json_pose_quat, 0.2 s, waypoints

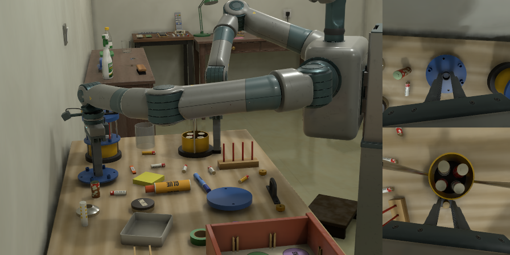R 461 -11 28, 0 0 -100, 30 -95 0, 32. L 739 365 33, 0 0 -100, 66 -75 0, 25. Base. Camera -194 1785 688, 37 -88 -30, -92 -38 -3
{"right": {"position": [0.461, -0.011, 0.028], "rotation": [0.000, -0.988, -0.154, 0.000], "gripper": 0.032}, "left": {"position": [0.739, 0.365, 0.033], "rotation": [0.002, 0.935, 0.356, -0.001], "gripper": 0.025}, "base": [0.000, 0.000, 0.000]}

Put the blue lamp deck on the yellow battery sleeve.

{"right": {"position": [0.461, -0.011, 0.027]}, "left": {"position": [0.740, 0.365, 0.032], "rotation": [0.003, 0.935, 0.356, -0.003], "gripper": 0.000}}
